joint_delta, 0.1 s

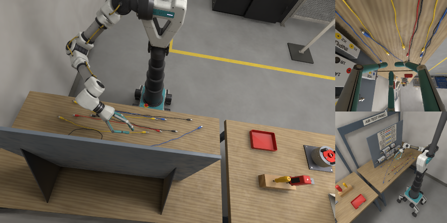R joints 23 44 -30 113 81 -66 -102, 544 -93 944, 18 73 -66, -79 51 35, 25, tips 0 -19 200, 17 9 200, -16 10 200. Torso joints 456. Base. Camera 911 23 1964, -45 7 -89, -10 99 13

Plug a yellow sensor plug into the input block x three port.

R548469462450551437397501t500500500i500500500m500500500
